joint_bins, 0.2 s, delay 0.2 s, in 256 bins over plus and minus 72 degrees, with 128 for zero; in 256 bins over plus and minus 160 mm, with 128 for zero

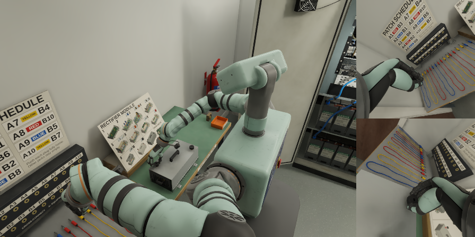R joints 63 42 -82 93 80 -41 15, 456 -45 120, 0 -1 -100, 45 89 -1, 19, tips 11 24 104, 21 55 105, 4 55 105. L joints 49 145 -47 129 131 -50 35, 300 443 462, 0 0 -100, -99 -17 0, 0, tips 13 -36 104, 20 -42 105, 5 -41 105. Torso joints 414. Base. Camera -121 598 995, 46 -69 -57, -85 -53 -4

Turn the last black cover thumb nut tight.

121 118 135 130 118 88 183 12 128 128 128 128 128 128 128 128 128 128 128 128 128 128 128 128 0 128 128 128 128 128 128 128 128 128 128 128 128 128
